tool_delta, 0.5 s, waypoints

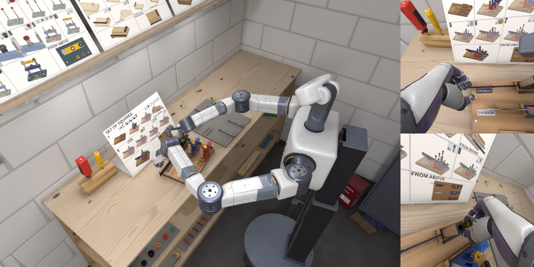R -114 1159 1150, 0 100 0, -28 0 96, 8, tips 15 31 124, 16 63 125, 7 44 67, -9 40 60, -22 40 55. L -186 1106 948, 27 91 33, 96 -24 -11, 18, tips 15 -31 124, 21 -64 125, 4 -63 125, -12 -64 122, -27 -66 110. Base. Camera 1253, 0 70 72, 100 1 0

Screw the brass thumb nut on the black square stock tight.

R498501499501500375505t500496500i499503500m500499504r500500502l500499503 L501501500500500500501t500500500i500499500l500500500 B500500500
